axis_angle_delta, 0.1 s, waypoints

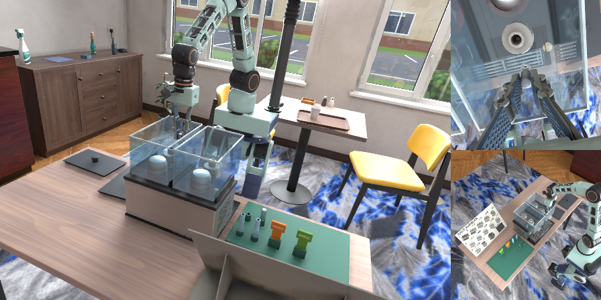R 456 -83 257, 0 0 -100, 2 -100 0, 17. Base. Camera 1327 389 691, -85 -29 -44, -37 92 11

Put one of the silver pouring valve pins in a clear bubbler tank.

position: 0.0 0.0 -0.8; rotation: -0.14 -0.12 0.98 2.5; gripper: 0.0
base: 0.0 0.0 0.0
